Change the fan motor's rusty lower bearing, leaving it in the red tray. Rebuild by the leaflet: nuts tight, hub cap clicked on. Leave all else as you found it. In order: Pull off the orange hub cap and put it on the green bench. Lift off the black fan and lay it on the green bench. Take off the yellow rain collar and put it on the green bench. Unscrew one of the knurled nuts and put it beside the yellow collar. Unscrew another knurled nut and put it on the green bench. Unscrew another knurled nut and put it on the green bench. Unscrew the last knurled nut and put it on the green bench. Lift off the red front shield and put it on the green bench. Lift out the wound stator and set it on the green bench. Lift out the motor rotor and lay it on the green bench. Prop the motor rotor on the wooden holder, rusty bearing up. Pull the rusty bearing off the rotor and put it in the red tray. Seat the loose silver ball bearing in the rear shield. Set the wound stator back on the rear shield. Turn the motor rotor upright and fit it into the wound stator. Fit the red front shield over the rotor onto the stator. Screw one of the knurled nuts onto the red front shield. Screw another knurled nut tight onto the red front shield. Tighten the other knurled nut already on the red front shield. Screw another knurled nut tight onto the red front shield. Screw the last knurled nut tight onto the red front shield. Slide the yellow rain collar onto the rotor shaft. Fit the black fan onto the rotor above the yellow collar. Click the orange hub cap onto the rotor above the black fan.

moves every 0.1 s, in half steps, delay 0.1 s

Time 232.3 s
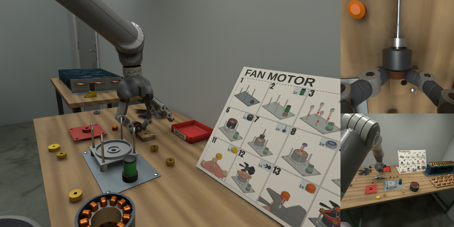C519 R475566405509599506582489556019t500477675i530614665m500519677r470614665e393447363

Ri500492505r500492505
Ri500492505r500492505
Ri500492504r500492505
R500490500i500492504r500492505
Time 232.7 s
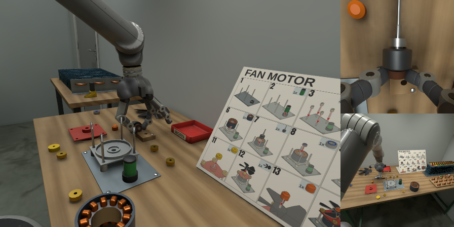C519 R475566405509599506582489556020t500477675i530603672m500519677r470603672e393447363

R500480500i500493504r500495503
R498466502
R496452504i500496502
R496444504
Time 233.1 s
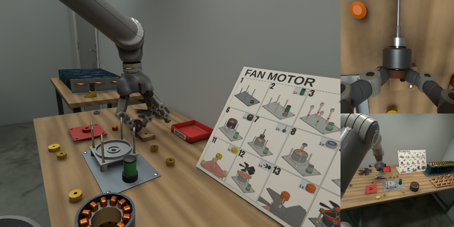C519 R475559406509599506582489556020t500477675i530596675m500519677r470599675e390445363

R496444504
R496444504
R496444504
R496442504
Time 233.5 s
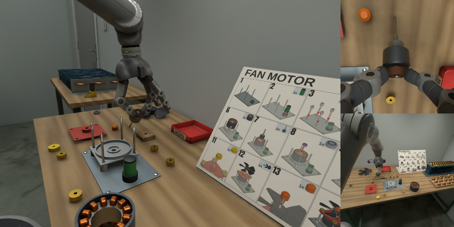C519 R474547407509599506582489556019t500477675i530594676m500520677r470599675e385440364

R498444504502498502500e486488495
R516464497500476502500t500529485m500462473e511510487
R541484485496448504500t500528485
R547494485496440504500t500494505i500530481m500508507r500526482
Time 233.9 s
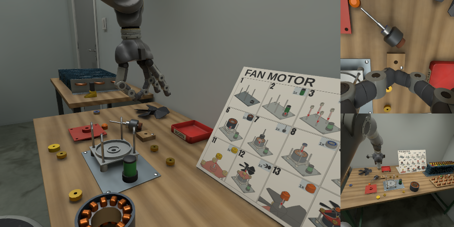C519 R478538406507600507569491572000t500487671i530595676m500503671r470599675e387442362

R526498492498466502500t500495505m500507507
Rt500497504m500505506
Rt500501502m500500503r500508493
Rt500504500
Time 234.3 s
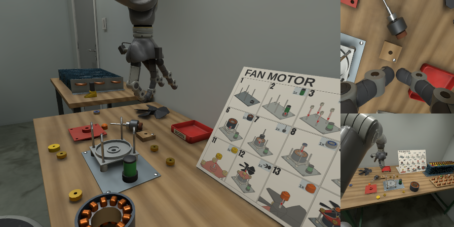C519 R481538405505600507558492581003t500483676i530623658m500509678r470623658e390445362

R498502502502498502500t500498500m500507500
R489510511506488506500t500489500m500517500
R479522519513476511500t500480500m500524500r500502498
R473538524517464519500t500477500m500525500
